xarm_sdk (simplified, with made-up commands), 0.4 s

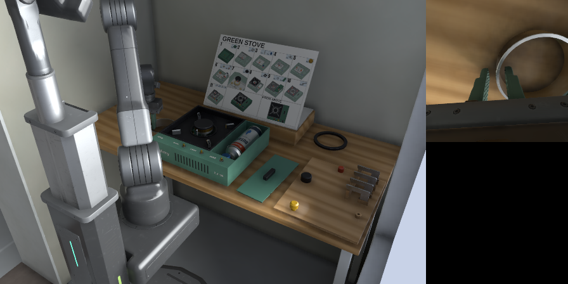R 427 290 26, 0 1 -100, 30 -95 -1, 24. Base. Camera -581 -654 829, 71 45 -55, 53 -85 -1
arm.set_servo_cartesian([426.9, 290.2, 25.9, -179.7, 0.0, 17.5])
arm.set_gripper_position(185)
base.move(0.0, 0.0, 0.0)

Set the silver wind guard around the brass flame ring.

arm.set_servo_cartesian([426.7, 289.6, 26.4, -179.7, 0.0, 17.5])
arm.set_gripper_position(0)
